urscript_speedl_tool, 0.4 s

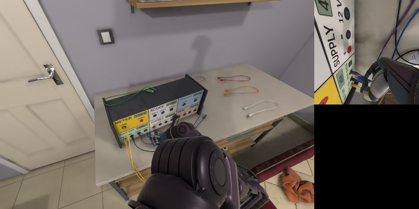R -47 564 341, -99 4 12, 4 100 -5, 0, tips 14 29 91, 16 45 93, 6 38 53, -8 36 47, -18 35 43. Base. Head -65 44. Camera 1438, 0 70 71, 100 0 0

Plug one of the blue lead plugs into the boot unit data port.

speedl(in_tool([0.022, 0.036, 0.005, 0.00, 0.00, 0.00]), a=5)
rq_move(255)
set_thumb([0.000, 0.000, 0.000])
set_index([0.000, 0.000, 0.000])
set_middle([0.000, 0.000, 0.000])
set_ring([0.000, 0.000, 0.000])
set_little([0.000, 0.000, 0.000])
set_base([0.000, 0.000, 0.000])
set_head([0.00, 0.00])
